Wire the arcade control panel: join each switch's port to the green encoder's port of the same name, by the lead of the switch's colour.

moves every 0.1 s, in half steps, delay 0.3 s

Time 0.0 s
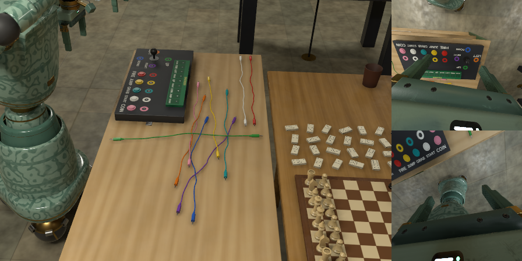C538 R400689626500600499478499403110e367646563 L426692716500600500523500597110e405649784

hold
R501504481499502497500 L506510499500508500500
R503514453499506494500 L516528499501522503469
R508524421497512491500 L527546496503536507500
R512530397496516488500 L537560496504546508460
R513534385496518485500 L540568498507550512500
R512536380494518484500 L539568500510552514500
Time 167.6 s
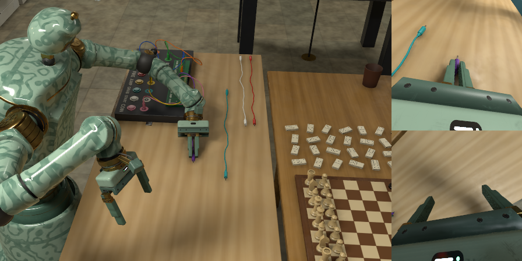C538 R470714456531594485456500410110e393693435 L503768567501549413400500499010e454729667

L493392514520504499500
L491384520522506500500
L487386530519508501500
L478398553517508500500
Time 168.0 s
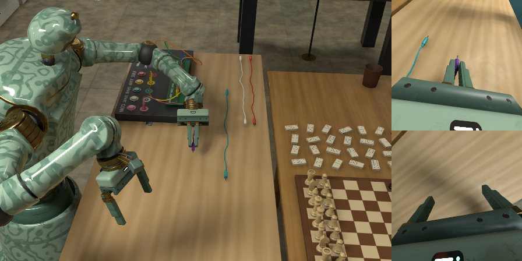C538 R470714456531594485456500410110e393693435 L503753568501555417400500499010e456720669

L470418576517508500500
L463450601522508500500
L457478616524508500500
L455496622524508500500
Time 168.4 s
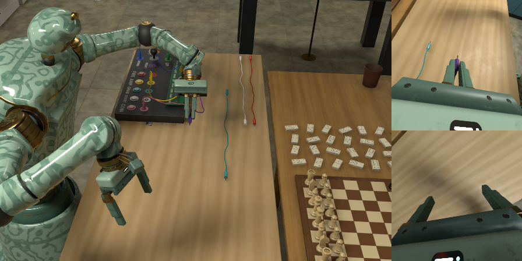C538 R470715456531594485456500410110e393693435 L499730577498567426400501504010e457701673

L454502624527508499500
L456504625530508499500
L456504625530508499500
L456504625533508498500
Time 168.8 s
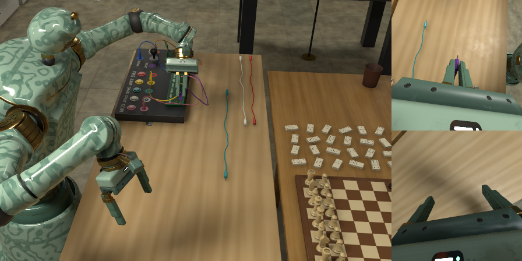C538 R470714456531594485456500410110e393693435 L490726602495579438400501509010e446694687

L456504625534508497500
L458504626534508497500
L456504628536508498500
L456504628537508496500
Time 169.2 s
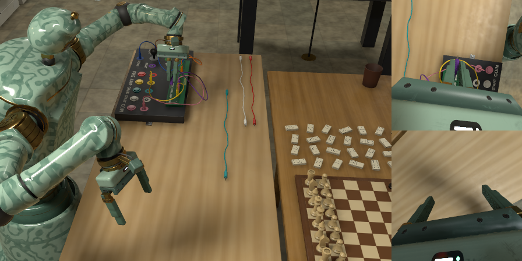C538 R470714456531594485456500410110e393693435 L481726629495591458401501514010e432692698

L456502628538506494500
L458502629539506493500
L458500629541508494500
L458500629542508492500
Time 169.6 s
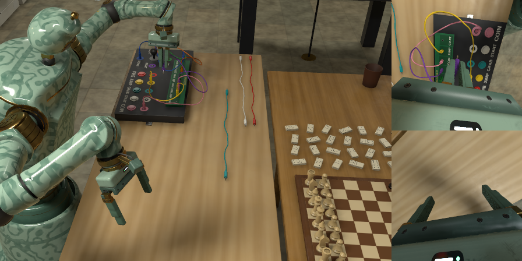C538 R470714456531594485456500410110e393693435 L471727660498599486402501520010e414693707

L460500630542506492500
L460506630543506491500
L461518624543508491500
L466544607543506491500
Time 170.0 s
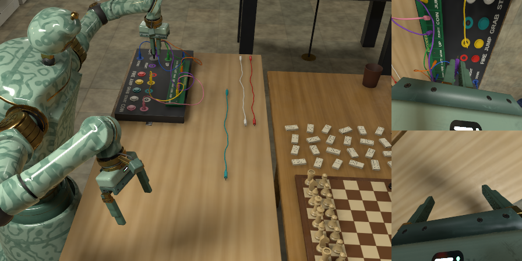C538 R470714456531594485456500410110e393693435 L463727685504599512403501524010e403697710

L474570584538506490500e422540493
L484576552526504494500e444532490
L492568526514504497500e467524492
L498558511506502499500e482516495
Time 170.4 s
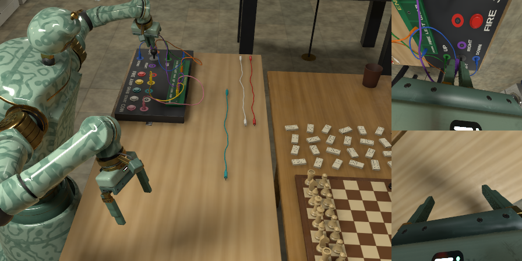C538 R469714456531594485456500410110e393693435 L456734709513590541404500529010e387706711

L498546503e488512497
L496526502
hold
hold
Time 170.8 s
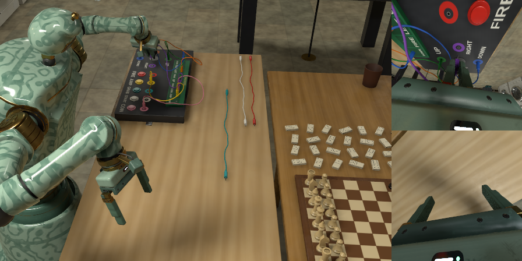C538 R470714456531594485456500410110e393694435 L454748714515586549405500530010e378711710

hold
L502508501
L504514501
L504514501
L500510500
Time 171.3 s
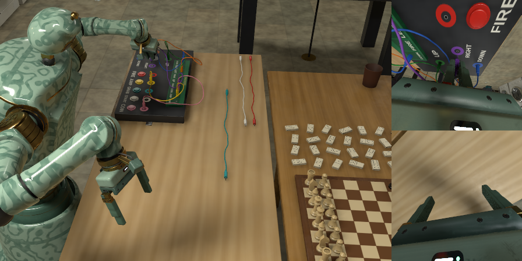C538 R469714456531594485456500410110e393693435 L454751715515586549405500530010e377712709

L499508502
L500508500
L500508500
L498508499
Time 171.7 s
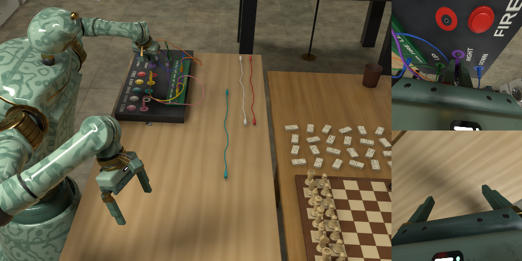C538 R470714456531594485456500410110e393693435 L455753715515586549405499531010e378712710

hold
hold
hold
L500512500
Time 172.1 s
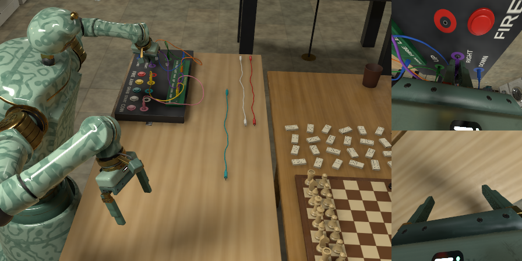C538 R469714456531594485456500410110e393693435 L455755715515586549405500531010e377712709

L500520500
L500524500
L500526500
L500526500
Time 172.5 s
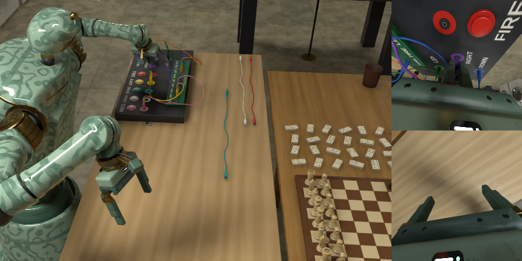C538 R469714456531594485456500410110e393693435 L455756715516585550405500530010e377712710

hold
hold
L498506499
L498498499e499510497
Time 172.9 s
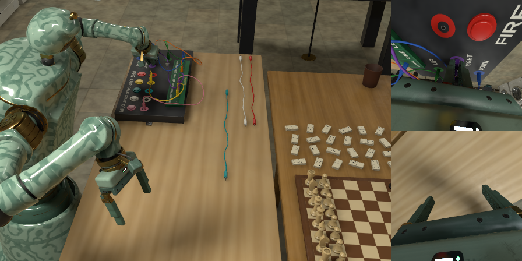C538 R469714456531594485456500410110e393693435 L455758715516585551405500530010e377712710

L499496497e498508499
hold
hold
hold
L500498500
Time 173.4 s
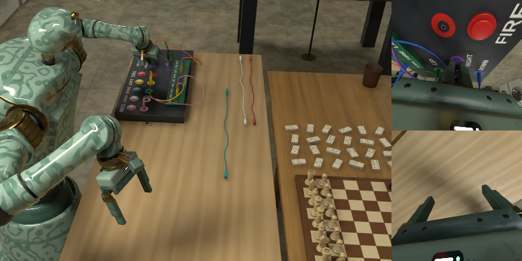C538 R470714456531594485456500410110e393693435 L455758715515586549405500530010e377713709

hold
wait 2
L498498499500500500510
hold
hold
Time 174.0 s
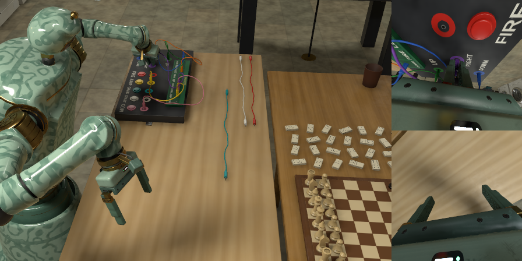C538 R469714456531594485456500410110e393693435 L455758715515586549405500530010e377713709

L500500500
L498492496
L496474485500502500500
L495454475497506501500
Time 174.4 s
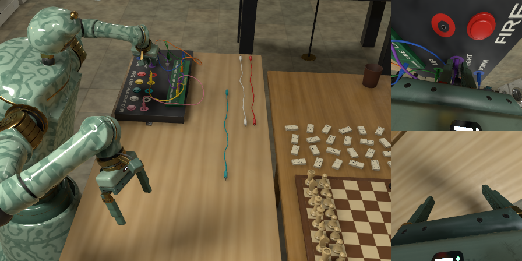C538 R469714456531594485456500410110e393693435 L455758715515586549405500530020e377713709

L499442473492518502500
L506440477487532505537e501508498
L512444482484544509500
L516450484483552510500
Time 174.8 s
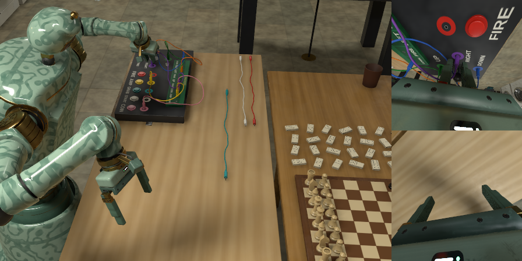C538 R469714456531594485456500410110e393693435 L454750711517587547406500534020e377712710

L518454484484556513500
L525460481485556514500e534484506
L532470478487554515500e547482506
L540478474489554517500
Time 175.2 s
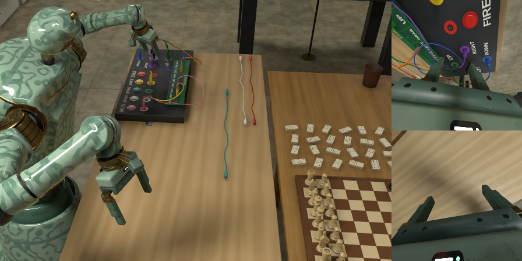C538 R470714456531594485456500410110e393693435 L457739707524593528424500565057e378712709

L544486472492554519500
L545496470494554520500
L546500471494554520500
L548500472495554521500
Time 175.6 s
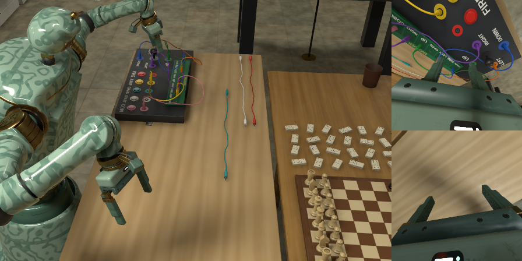C538 R469714456531594485456500410110e393693435 L465732701520598509457500590057e387708711

L548500472500554522500
L548498472503554521500
L550498473504554522500
L550498473506552523500e588462463
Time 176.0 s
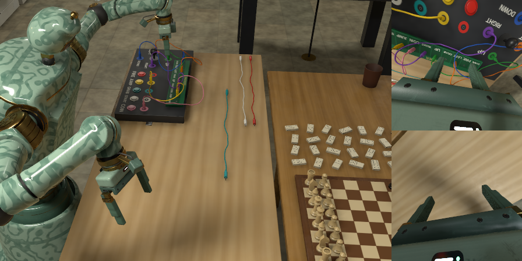C538 R469714456531594485456500410110e393693435 L475732695504600500497500600057e402698710

L551498475509552523500e586464455
L556496475513552521500
L557498476515552520500
L559498475518552520500
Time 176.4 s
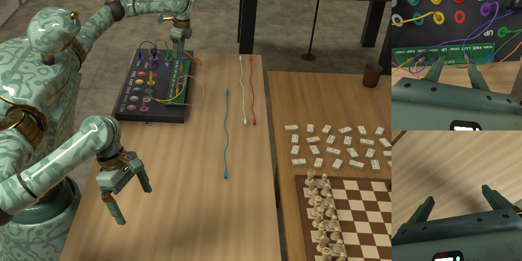C538 R470714456531594485456500410110e393693435 L487732689487599505538501593057e421690703

L561496474521552519500
L566496475522550517500e570494422
L570496475526550515500e566500417
L573496475529550515500
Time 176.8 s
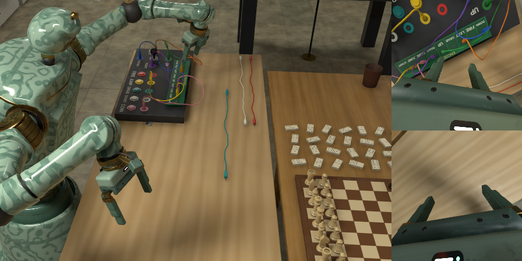C538 R470714456531594485456500410110e393693435 L502732683475593527574500567057e445685686

L576498474531550511500
L580510475533548508500
L581532473539544507500
L573554478541542504500
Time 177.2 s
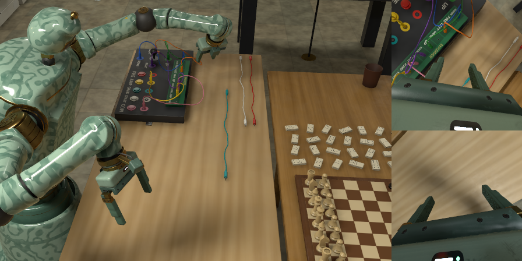C538 R470714456531594485456500410110e393693435 L516731678478584550592501539057e456686671

L555568487540546501500
L536574498536546498500
L521578502528544495500
L514574500518536495500
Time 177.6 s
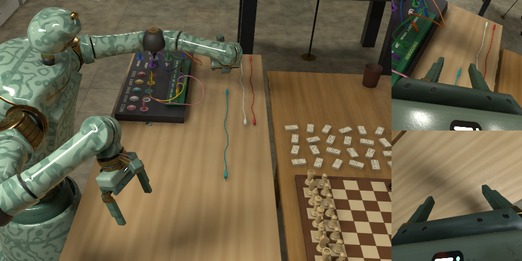C538 R470715456531594485456500410110e393693435 L532740672495565575600501506057e465697652

L507560500508518496500
L503542499
L500520500
L500504500500500500500
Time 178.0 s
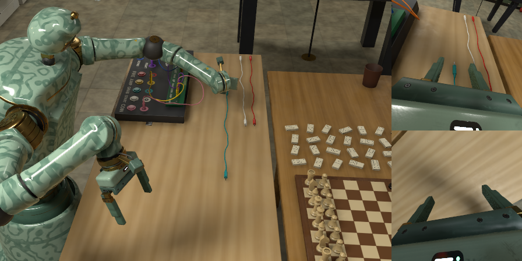C538 R470714456531594485456500410110e393693435 L536757672519551584598501478057e464707656

hold
hold
L499500502500500500468
L498504503
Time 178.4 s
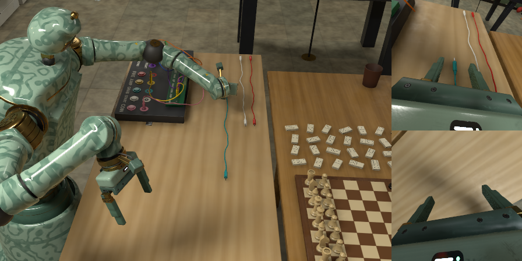C538 R470714456531594485456500410110e393693435 L537761672520550584597500477057e464711655

L497508505
L497510505
L499510504
L499508504
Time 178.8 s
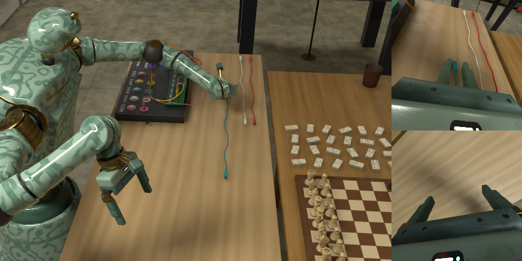C538 R470714456531594485456500410110e393693435 L537762672520550584597500477025e464711655

L499508504
L501508506
L501510506
L501508506
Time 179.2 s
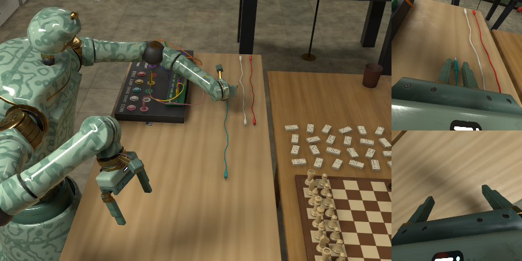C538 R470714456531594485456500410110e393693435 L537764673520550584597500477025e464712655

L501506506
L502506504
L502508504
L499508504
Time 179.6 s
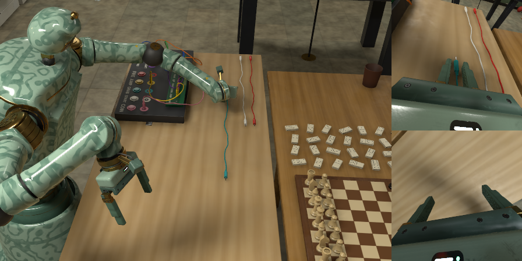C538 R470714456531594485456500410110e393693435 L537766674520550584597500477025e464714655

L499506504
L501506506
L500498500
hold
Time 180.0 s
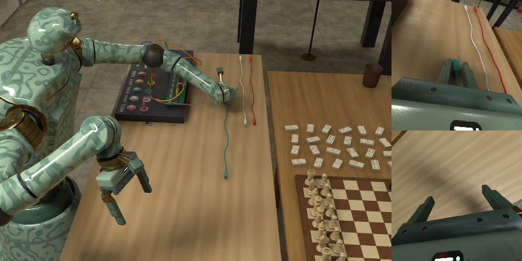C538 R470714456531594485456500410110e393693435 L537768675520550584597500477025e464715654

hold
L497498501
hold
hold
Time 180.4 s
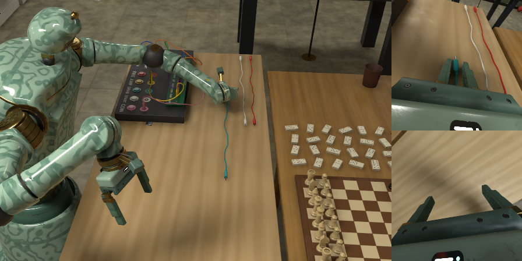C538 R470714456531594485456500410110e393693435 L538768675520550584597500477025e464715654

L500498500500500500475
hold
hold
hold
